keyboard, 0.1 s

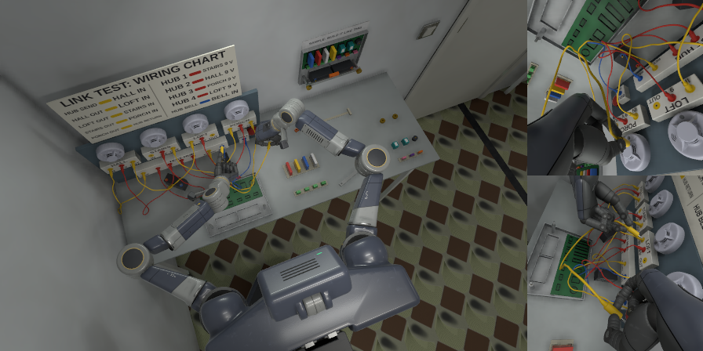R -11 1156 568, 17 98 -1, -98 17 7, 1, tips 18 34 106, 19 56 108, 6 45 63, -10 43 56, -22 42 51. L -194 1148 519, -11 0 99, -26 -96 -3, 0, tips 15 -38 125, 16 -56 125, 6 -44 68, -10 -41 60, -21 -41 54. Base. Camera 1474, -3 93 36, 100 3 0

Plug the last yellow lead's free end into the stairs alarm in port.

R> x1 B 0 1 0.0
